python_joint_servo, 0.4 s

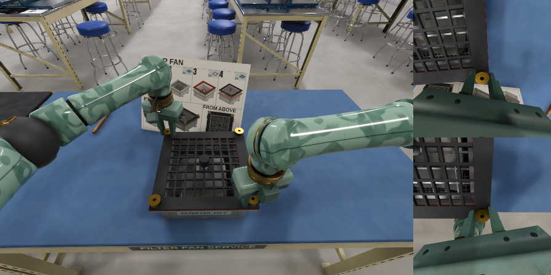R joints 96 35 -101 128 111 -98 109, 348 -112 125, 0 0 -100, 24 -97 0, 29. L joints 81 18 -72 67 110 -117 -113, 582 130 126, 0 0 -100, 30 95 0, 27. Torso joints 334. Base. Head 0 46. Camera 148 0 551, 69 0 -72, 0 -100 0
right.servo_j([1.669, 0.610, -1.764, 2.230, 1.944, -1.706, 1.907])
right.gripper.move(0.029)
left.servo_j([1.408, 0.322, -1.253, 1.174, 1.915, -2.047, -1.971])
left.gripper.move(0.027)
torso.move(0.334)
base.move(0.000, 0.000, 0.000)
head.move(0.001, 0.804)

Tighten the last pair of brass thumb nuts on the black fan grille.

right.servo_j([1.739, 0.600, -1.836, 2.229, 1.942, -1.633, 2.437])
right.gripper.move(0.000)
left.servo_j([1.376, 0.305, -1.182, 1.161, 1.896, -2.104, -2.512])
left.gripper.move(0.000)
